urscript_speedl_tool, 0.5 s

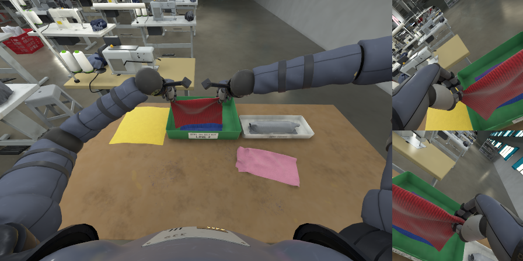R 106 384 469, -7 98 16, 0 -16 99, 0, tips 16 43 122, 21 56 125, 4 53 124, -12 50 122, -27 52 109. L -102 380 469, 7 98 16, -1 16 -99, 0, tips 15 -45 122, 21 -58 125, 4 -56 123, -12 -55 122, -28 -57 109. Base. Head 0 52. Camera 620, 0 79 61, 100 0 0

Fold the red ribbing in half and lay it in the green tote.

speedl(in_tool([-0.037, -0.003, 0.053, 0.10, 0.00, -0.01]), a=5) # right
rq_move(255) # right
set_thumb([0.000, 0.000, 0.000]) # right
set_index([0.000, 0.000, 0.000]) # right
set_middle([0.000, 0.000, 0.000]) # right
set_ring([0.000, 0.000, 0.000]) # right
set_little([0.000, 0.000, 0.000]) # right
speedl(in_tool([0.038, -0.002, 0.026, -0.08, 0.00, -0.02]), a=5) # left
rq_move(255) # left
set_thumb([0.000, 0.000, 0.000]) # left
set_index([0.000, 0.000, 0.000]) # left
set_middle([0.000, 0.000, 0.000]) # left
set_ring([0.000, 0.000, 0.000]) # left
set_little([0.000, 0.000, 0.000]) # left
set_base([0.000, 0.000, 0.000])
set_head([0.00, 0.00])
